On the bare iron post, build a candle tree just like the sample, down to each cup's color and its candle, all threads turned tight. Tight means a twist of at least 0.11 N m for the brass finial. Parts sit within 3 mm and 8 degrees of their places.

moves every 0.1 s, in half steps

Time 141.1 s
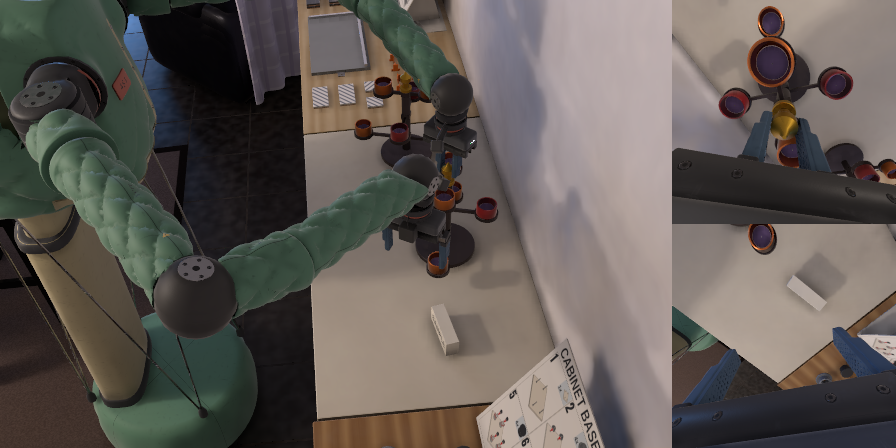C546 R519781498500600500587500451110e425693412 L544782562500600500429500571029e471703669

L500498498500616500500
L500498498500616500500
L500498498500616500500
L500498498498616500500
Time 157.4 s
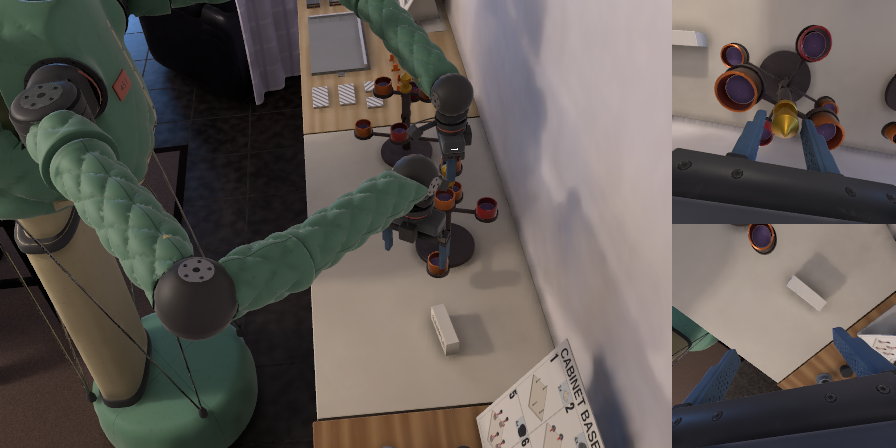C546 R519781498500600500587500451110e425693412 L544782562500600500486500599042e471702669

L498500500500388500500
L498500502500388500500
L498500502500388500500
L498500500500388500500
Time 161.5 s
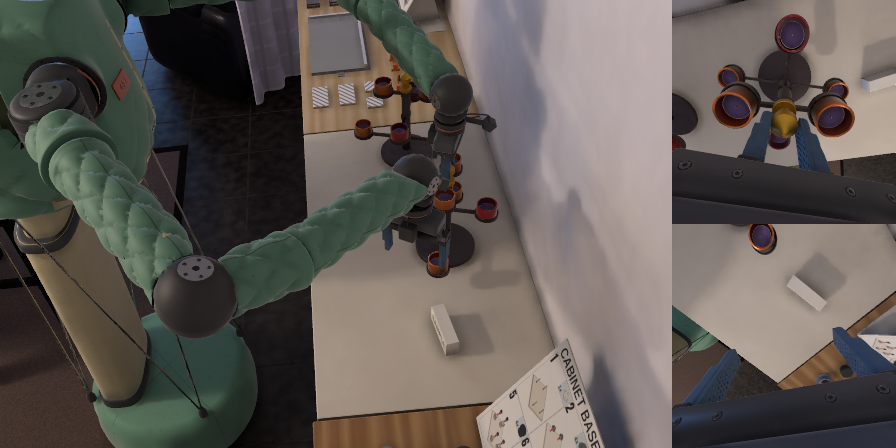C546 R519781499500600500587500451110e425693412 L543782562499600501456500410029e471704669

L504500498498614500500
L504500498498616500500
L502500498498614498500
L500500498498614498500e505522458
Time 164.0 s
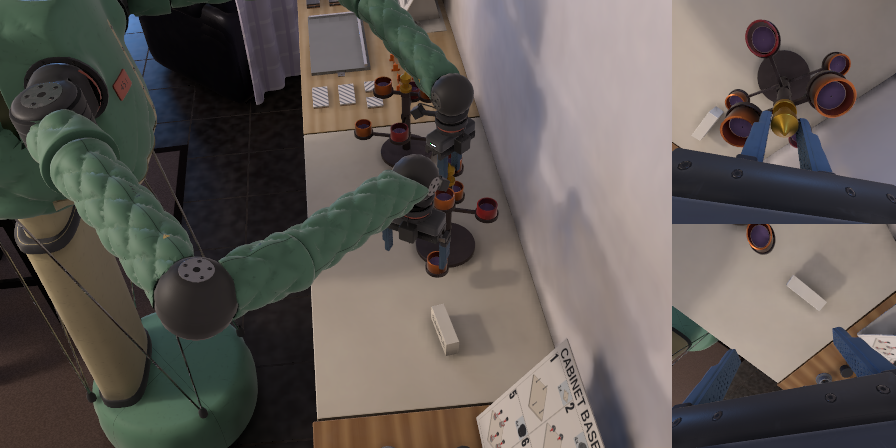C546 R519781498500600500587500451110e424693412 L544782562500600500576500565041e471703669

hold
L498500500
hold
L498490500
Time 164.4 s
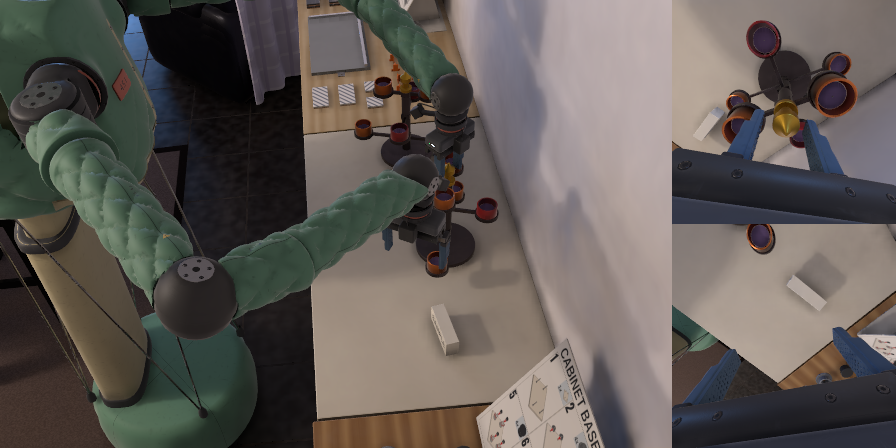C546 R519781498500600500587500451110e425693412 L544782562500600500576500565047e471703669

L498478502
L498460502
L496450502500500500540
L492448508500500500540e506496466
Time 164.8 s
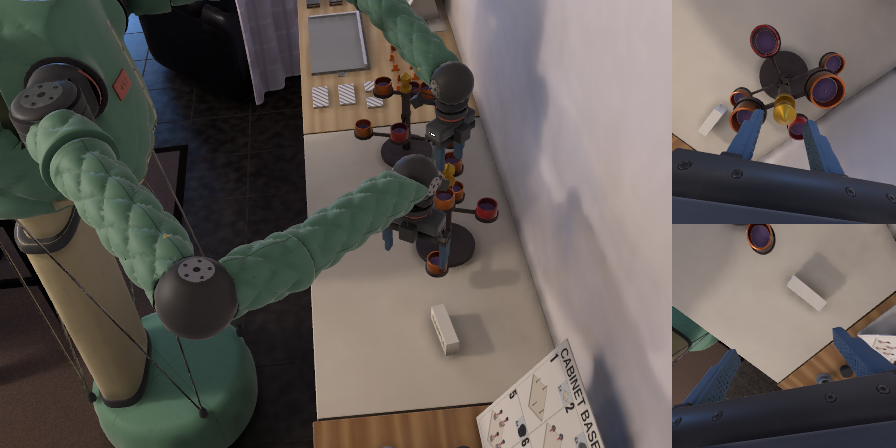C546 R519781498500600500587500451110e425693412 L544775562500600500576500565048e471699670

L487458521500500500540
L477468543500500500540
L466482564
L457482581
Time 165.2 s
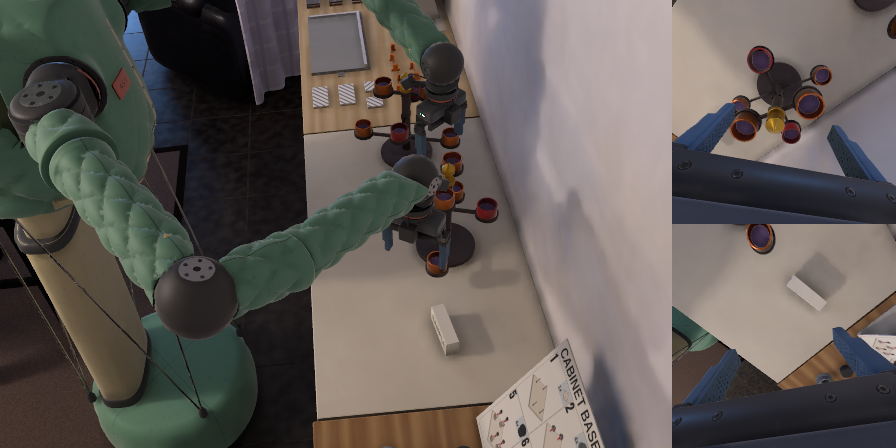C546 R519781498500600500587500451110e425693412 L539768570500600500576500565110e469694679

L451482589
L448480593
L449482587
L458484573
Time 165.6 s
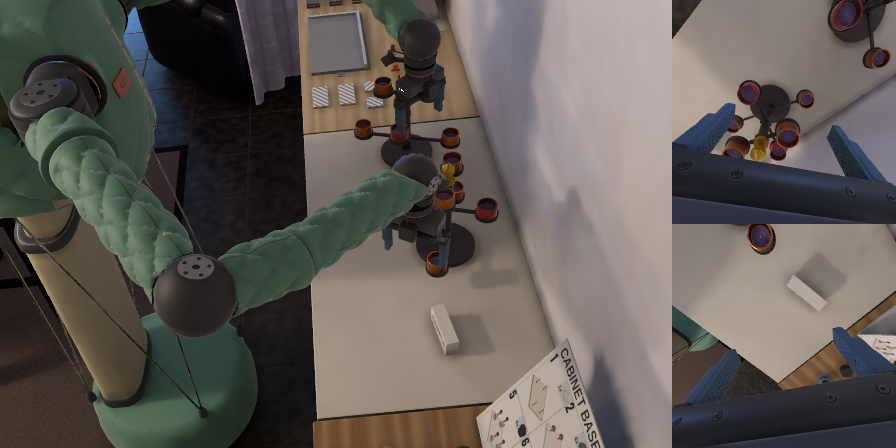C546 R519781499500600500587500451110e425693412 L529764590501600500576500565110e462692699

L467488558
L476492542
L482496529
L489498515
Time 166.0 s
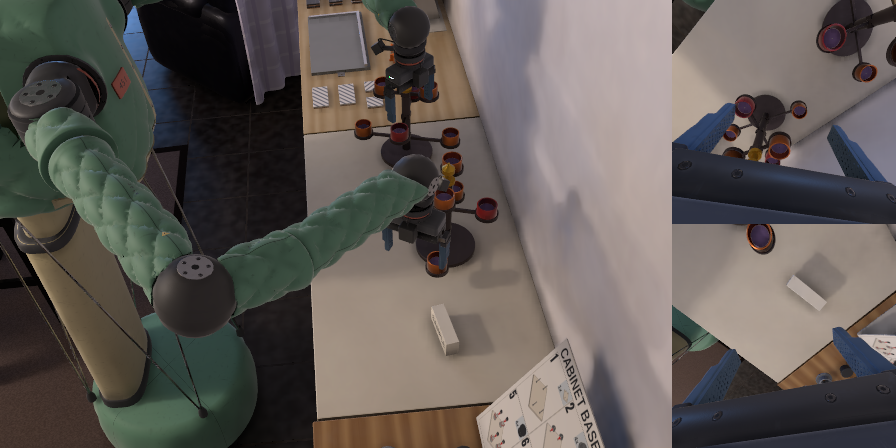C546 R519781498500600500587500451110e425693412 L525762598500600500576500565110e457691708

hold
hold
hold
hold
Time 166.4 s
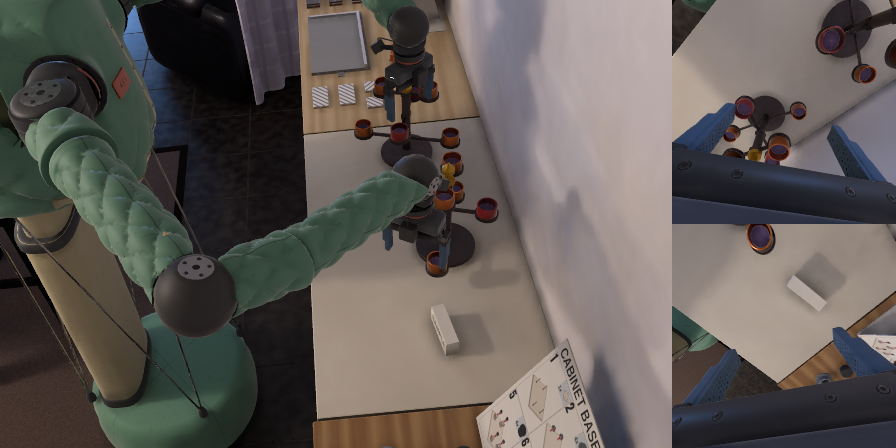C546 R519781498500600500587500451110e425693412 L524762598500600500576500565110e457691709

hold
hold
hold
hold
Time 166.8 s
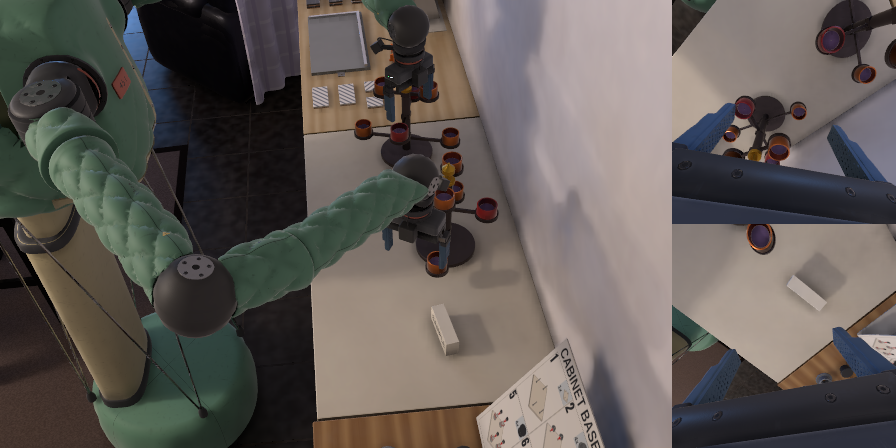C546 R519781498500600500587500451110e425693412 L524762598500600500576500565110e457691709

done
